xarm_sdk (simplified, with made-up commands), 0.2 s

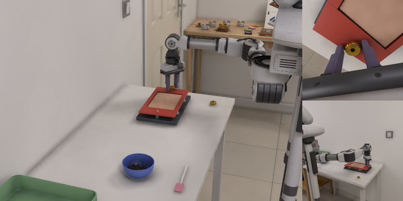R 698 -334 65, 0 0 -100, 58 81 0, 38. Base. Camera 182 1476 825, 30 -86 -41, -95 -33 0
arm.set_servo_cartesian([698.3, -334.1, 65.3, -179.7, 0.1, 144.5])
arm.set_gripper_position(294)
base.move(0.0, 0.0, 0.0)

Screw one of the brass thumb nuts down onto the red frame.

arm.set_servo_cartesian([698.4, -334.0, 64.8, -179.8, 0.1, 167.5])
arm.set_gripper_position(0)
base.move(-0.1, -0.1, 0.0)
